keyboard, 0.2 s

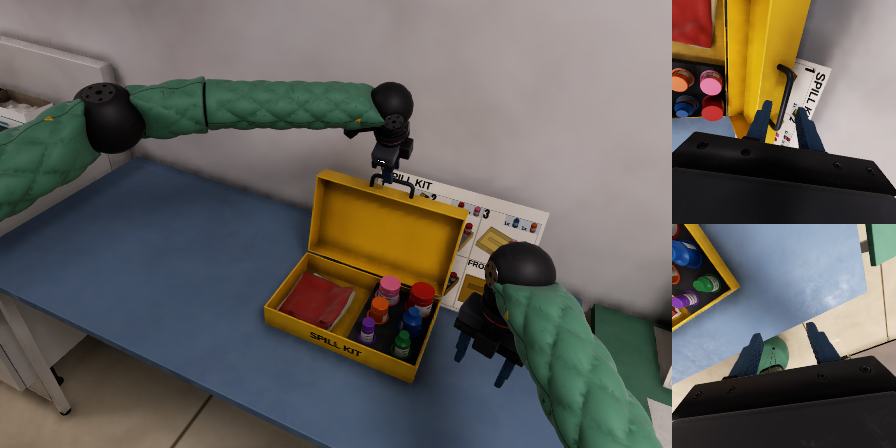R 272 623 448, 0 100 0, 77 0 -64, 60. L 160 541 908, 17 91 37, 37 -41 83, 34. Base. Camera 1634, 4 61 79, 100 -6 0

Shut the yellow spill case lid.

-
